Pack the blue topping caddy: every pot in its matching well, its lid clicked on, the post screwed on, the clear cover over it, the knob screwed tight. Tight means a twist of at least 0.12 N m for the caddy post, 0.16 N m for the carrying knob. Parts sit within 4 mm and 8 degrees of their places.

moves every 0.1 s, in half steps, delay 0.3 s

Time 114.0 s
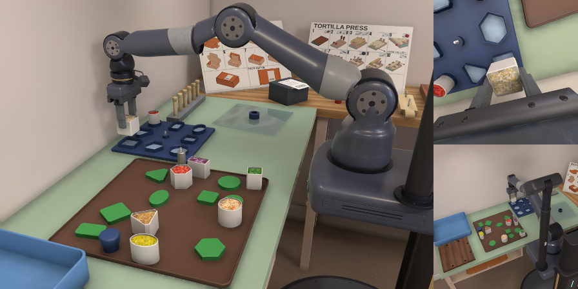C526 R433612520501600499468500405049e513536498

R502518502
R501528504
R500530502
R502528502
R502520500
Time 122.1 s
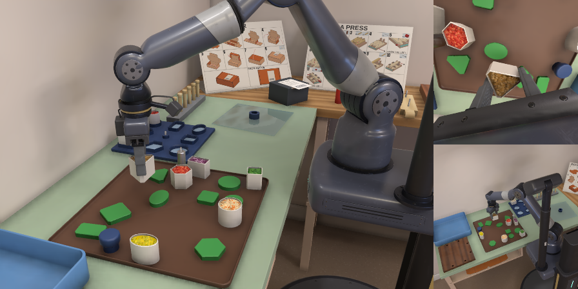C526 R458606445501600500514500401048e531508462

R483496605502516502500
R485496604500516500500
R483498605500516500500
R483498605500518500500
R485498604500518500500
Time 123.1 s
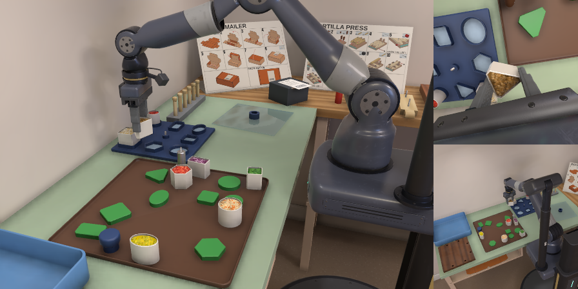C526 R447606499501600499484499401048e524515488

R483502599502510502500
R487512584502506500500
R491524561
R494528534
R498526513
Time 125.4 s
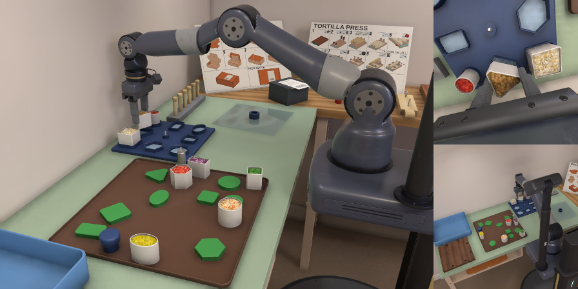C526 R439616538501600500468500405048e515538508

R502512500
hold
R502500500
hold
hold
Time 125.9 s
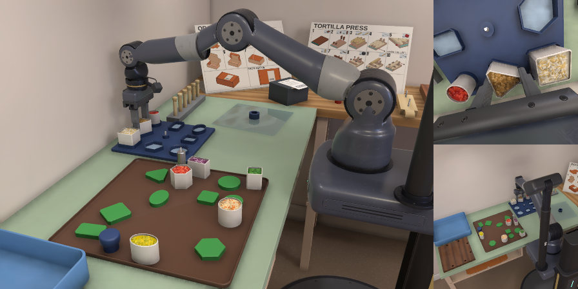C526 R439623538501600500468500405048e514540508

R502500500500500500510
hold
hold
hold
R502490502
R502476502
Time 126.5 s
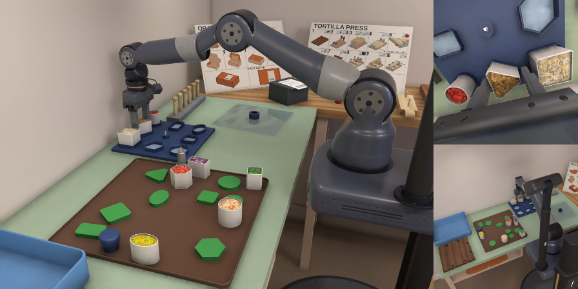C526 R439623538501600500468500405058e514541508

R504456497
R505438493500496500500
R512434479500494500500
R523444459498492500500
R535462437498490500503
R542482421500490500500
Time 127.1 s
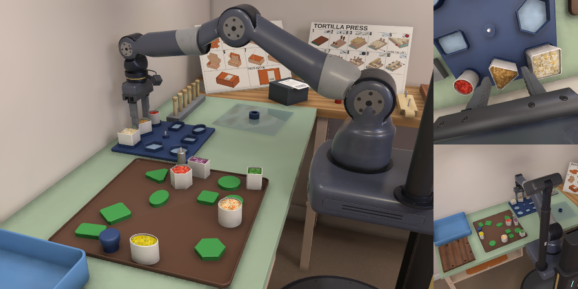C526 R439615538501600500469500405058e516537507

R547492412500490500500
R546496408500488500500
R547498410500488500500
R549500410500490500500
R549498410500490500500
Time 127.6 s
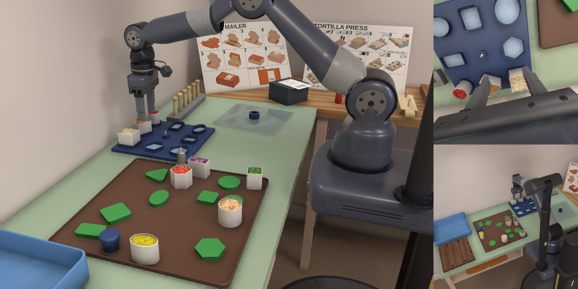C526 R447606523501600500477500403061e524517497

R547498410500488498500
R547498412498488498500
R549498410498490500500
R549498410500490500500
R547502410500490500500
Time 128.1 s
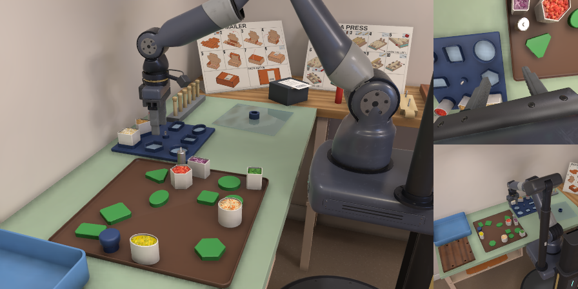C526 R461606495501600501489501401061e534505485

R542510419
R537524434498498500500
R526532455
R514530477
R505520493
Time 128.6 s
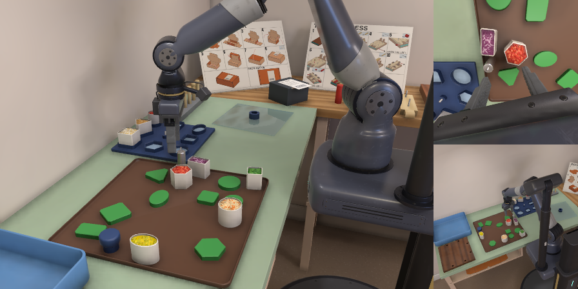C526 R474607471500600501497501400061e542498474

R502508500
hold
hold
hold
hold
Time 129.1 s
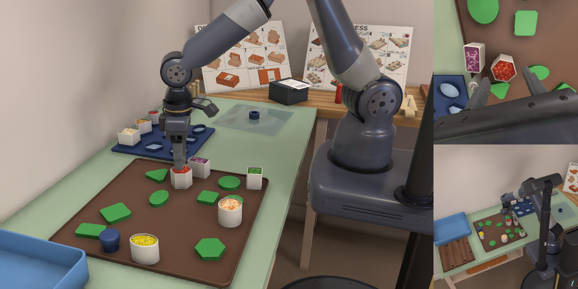C526 R478614464500600500498500400061e540499471

R501498504
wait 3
R503512504
R503526504
R503538504
R503542504
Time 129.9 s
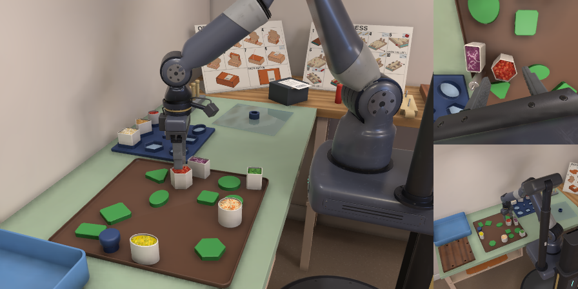C526 R477614465500600500498500400061e540499471

R502534502
R502522502500500500500
R502510502
hold
hold
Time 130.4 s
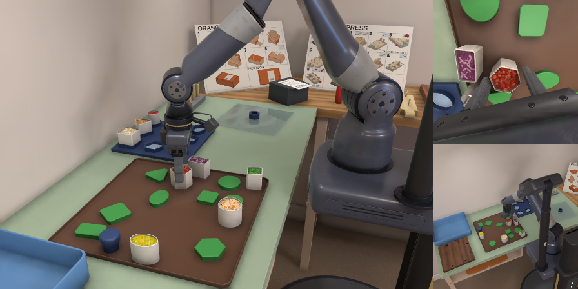C526 R478624465500600500498500400061e535503471

R500498500500500500473
hold
hold
hold
hold
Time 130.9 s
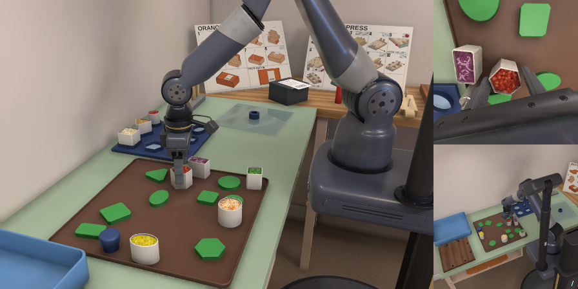C526 R478625465501600500498500400059e534503471

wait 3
R502484502
R502464502
R502438502
R501418504500502500500
R495416515500508500500
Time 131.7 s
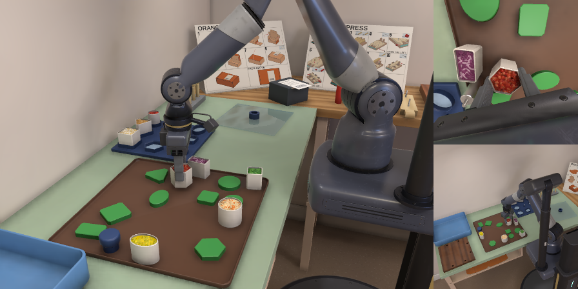C526 R478623465501600500498500400047e535503471

R488424533500512500500
R474446558500514500500
R462468580500516500500
R456488591500516500500
R453496598500518500500
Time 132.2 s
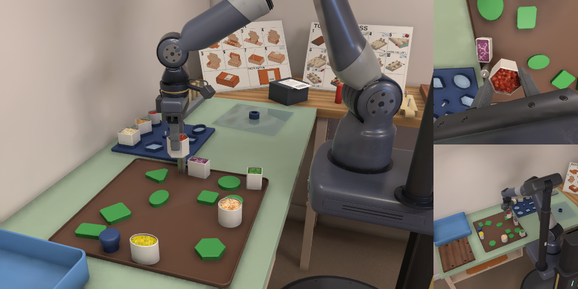C526 R475603470500600500491500400047e544496473

R453500598500518500500
R454500594500516500500
R454506594502514502500
R457514589502512502500
R470532569
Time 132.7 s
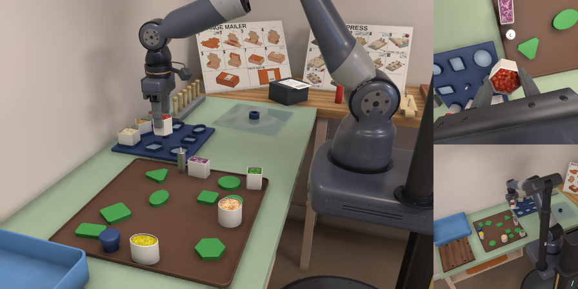C526 R462600495501600499475499403047e537502483

R480548546
R490546522
R499532506
R502516500
hold
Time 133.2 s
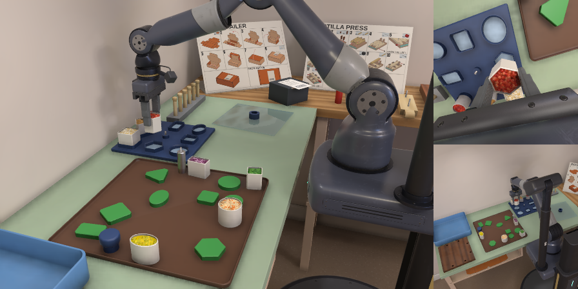C526 R452609514501600500469500405047e527513494

hold
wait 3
R504498497
hold
hold
hold
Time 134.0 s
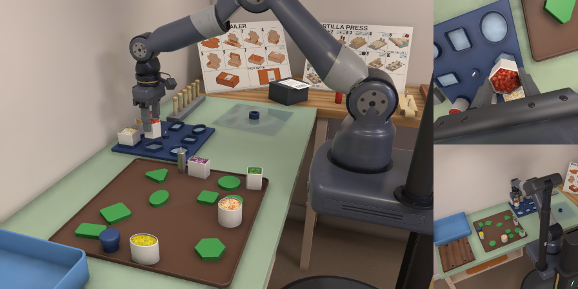C526 R452612514501600500469500405047e525515494

R502510502
R502524502
R502532502
R500530502
R502524502
R502520500
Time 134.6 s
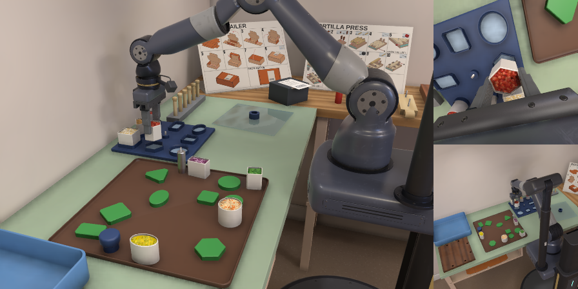C526 R452615514501600500469500405047e524516495

R502514500
R502512500
R502508500
hold
hold
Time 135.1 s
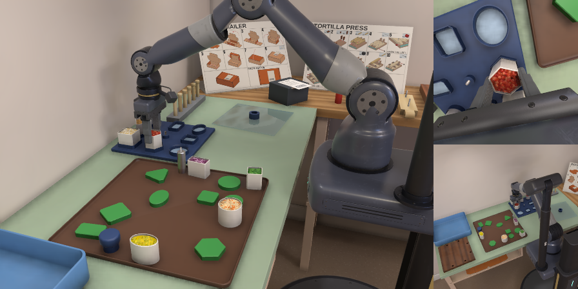C526 R452622514501600500469500405047e522519495

R502500500500502500510
hold
hold
hold
R502488502
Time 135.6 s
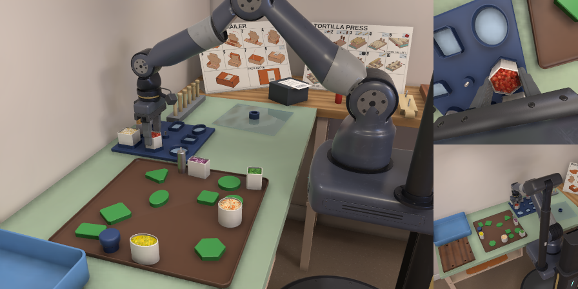C526 R452623514501600500468500405052e522520495

R502474502
R504456499500498500500
R509438496500496500500
R524434485500496500500
R545446469500494500500
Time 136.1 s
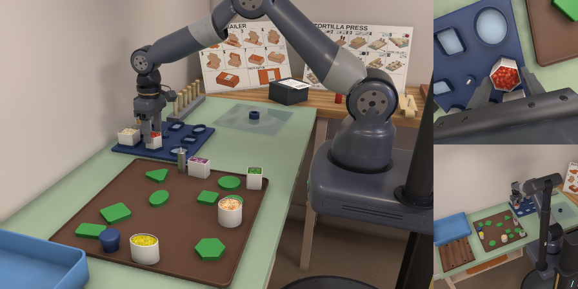C526 R452620514501600500468500405057e523519495

R565466454500492500500
R579482445500492500500
R585494442500492500500
R587498441498492500500
R588498439498492498500
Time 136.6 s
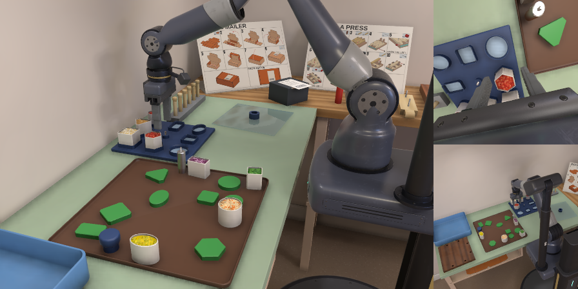C526 R464606506500600500473500404057e533506490

R587498439500492498500
R587500439500492500500
R587500439500492500500
R587498439500492498500
R587498439498490498500
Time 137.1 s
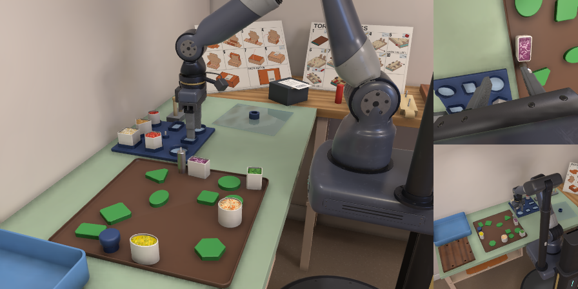C526 R487606490500600500481500402057e549493482

R587500439498492500500
R587502439500492500500
R580510447
R567522455498498498500
R547530467
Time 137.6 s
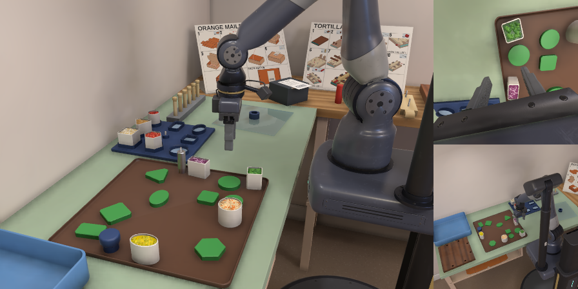C526 R511606473500600500489500401057e567486475

R523532484
R507524495
R502510500
hold
hold
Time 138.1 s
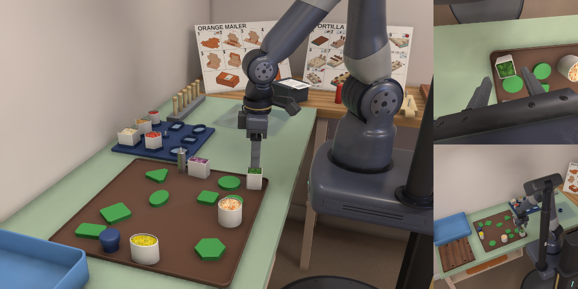C526 R524613464501600500491500400057e572485472

hold
hold
R500500502
hold
R500500502
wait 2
R500512500
R500526500500502500500
R500538500
R500542502
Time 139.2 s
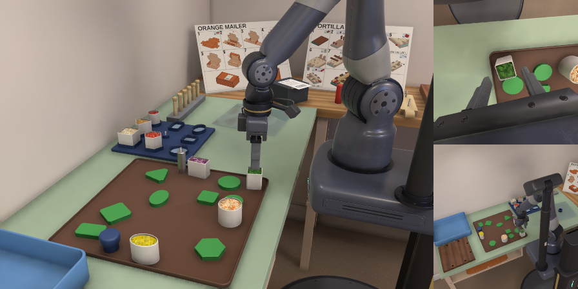C526 R524614464501600499491500400057e571485472

R502536502
R502524502
hold
R500502500
R500500500500500500467
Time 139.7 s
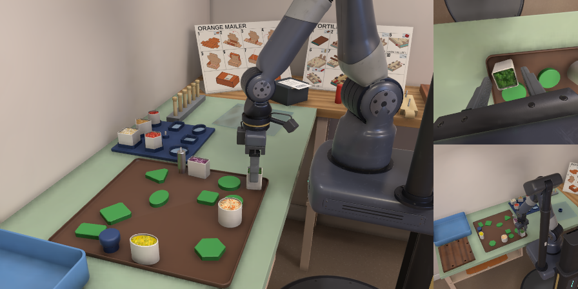C526 R524623464501600500490500401057e560488470

hold
hold
R502498502
hold
hold
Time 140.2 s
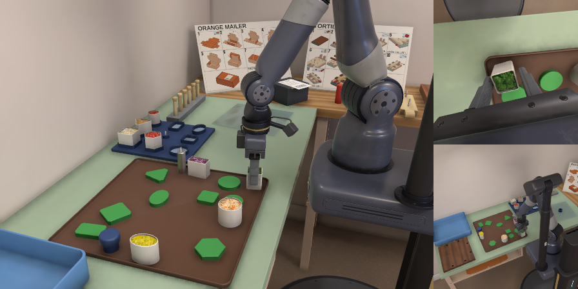C526 R524625464501600500490500401045e558489470

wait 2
R500484502
R500466502
R497446507500504502500
R489434518500506500500
R475438539500506500500
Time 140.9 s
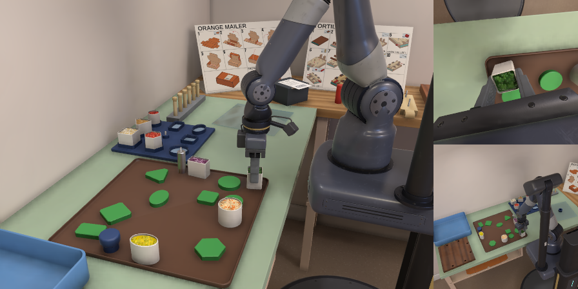C526 R524624464501600500490500401037e560488470

R462452558500508500500
R450474572500508500500
R442490582502508500500
R440498584502508500500
R441500586502508500500
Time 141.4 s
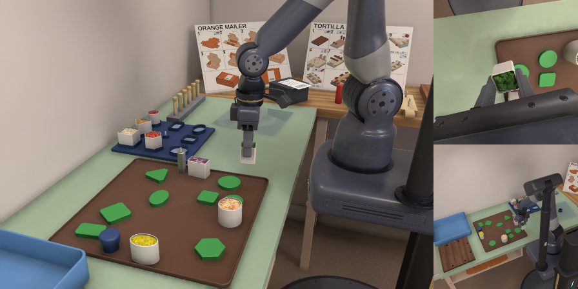C526 R519609472501600499485499401037e572485475

R442500586502510502500
R442500586500510502500
R441500586500508500500
R441500586502508500500
R442500584502508502500
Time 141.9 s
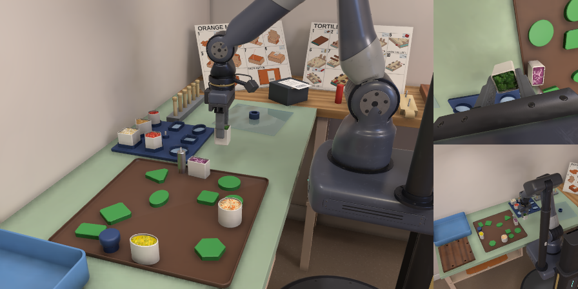C526 R502607494501600499477500403037e560488482

R442502582500508502500
R447508575
R457514563
R473520542
R488520521
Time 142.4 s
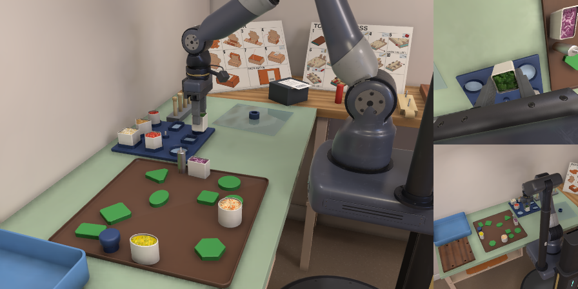C526 R485608517501600499469499405037e547496494

R497512507
hold
hold
hold
hold
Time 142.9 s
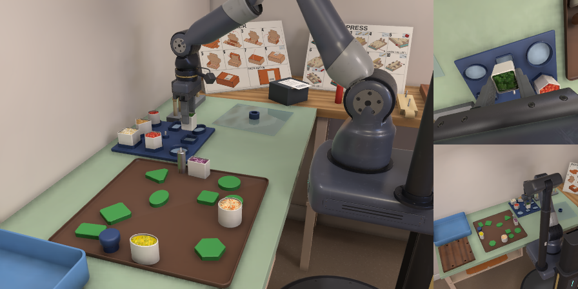C526 R478612527501600499469499405037e540503500

hold
hold
R504498497
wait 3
R500512502
R500524502
R500532500
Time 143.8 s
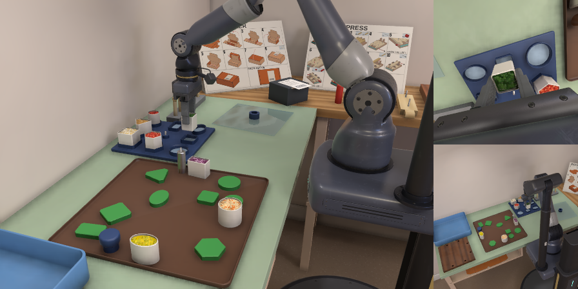C526 R479612526500600499469499405037e540503499

R502532500
R502526500
R502518500
R502514500
R502512500
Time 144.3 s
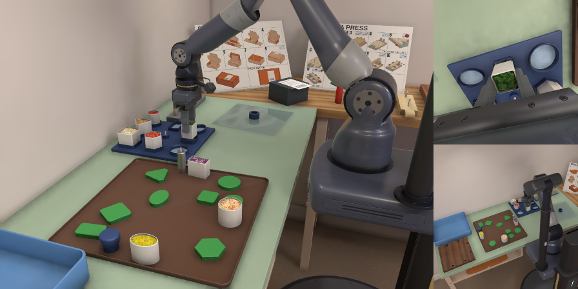C526 R478620527501600499469499405037e537506501

R502506500
hold
R500500502
hold
R502500502500500500510
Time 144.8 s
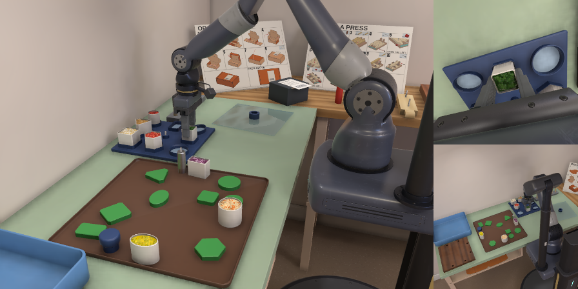C526 R478623527500600499469499405037e536507502

R502500500
hold
hold
R502496500
R502482500
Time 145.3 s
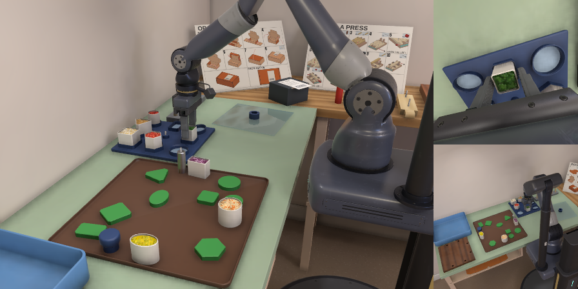C526 R478623527501600499469499405047e535508502

R502464500
R503444495
R507432484
R514438457
R522456429500500500523
R526476410
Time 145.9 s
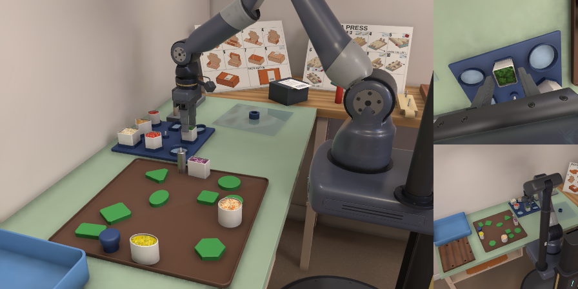C526 R478616526501600499469499405047e539504500

R531492401
R532498397
R532500395
R530500397
R530500397
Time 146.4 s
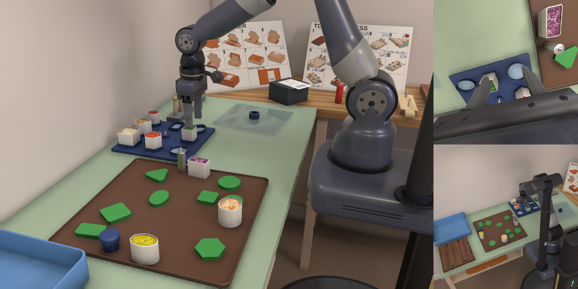C526 R484606507500600500469500405065e548495489

R532498397
R532498397
R530500397
R530500397
R530498397
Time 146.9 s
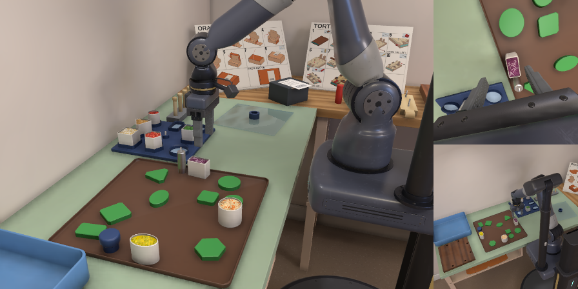C526 R493606478501600500469500405070e555490477

R532498395
R532500395
R530504399
R526516410
R521528425
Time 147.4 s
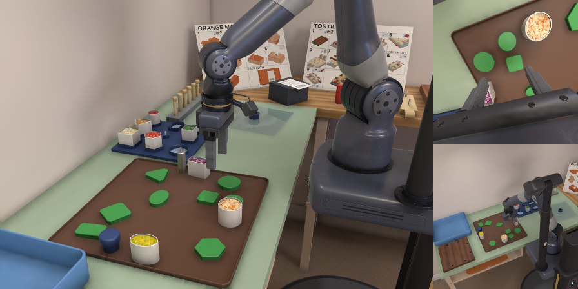C526 R501606449500600500469501405070e560489466

R512532455
R505530481
R501518496
hold
hold
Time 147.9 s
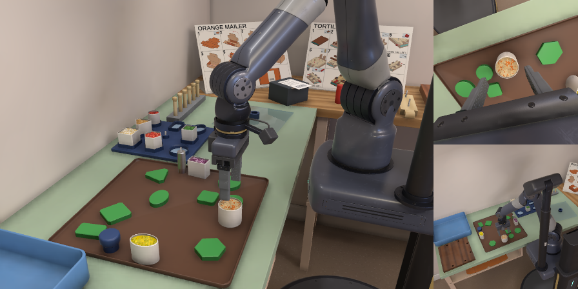C526 R508611427500600501469501405070e558491456

hold
hold
hold
R501498504
R501498506
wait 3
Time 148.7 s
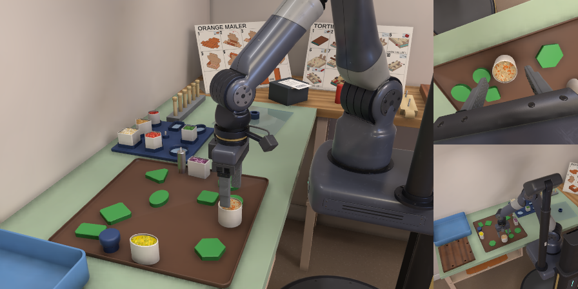C526 R508614427501600500469500405070e557492455

R500512502
R500526502
R500538502
R498542502
R500536502
R502524502
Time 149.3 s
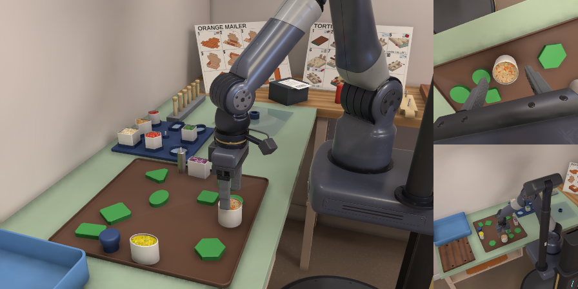C526 R508617427501600500469500405070e555493454

R502510502
hold
hold
R500498502500500500468
hold
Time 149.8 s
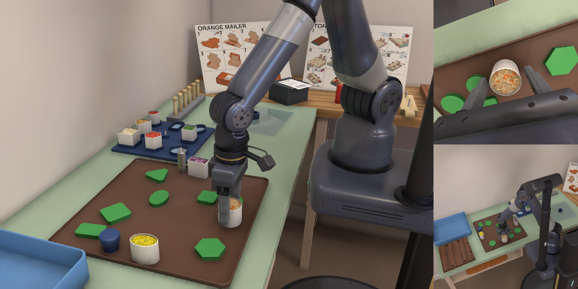C526 R508625427501600500469500405070e550497452

hold
hold
hold
hold
hold
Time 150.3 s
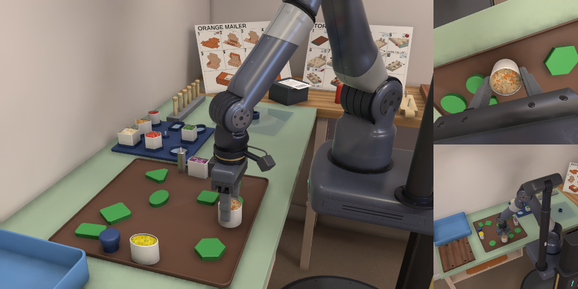C526 R508625427501600500469500405051e549497452

hold
R502484502
R500466502
R501442504
R498424511
R492416524
R485422541
R475444562
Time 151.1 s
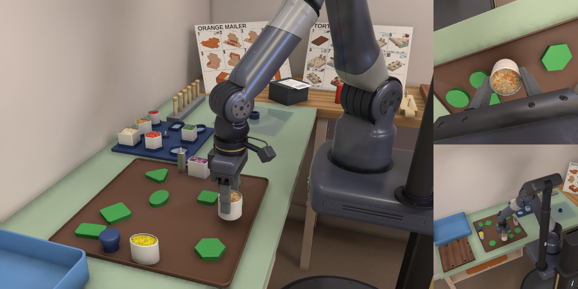C526 R508618428501600500469500405051e554494454

R468468579
R464486590
R460496595
R458500595
R459500597
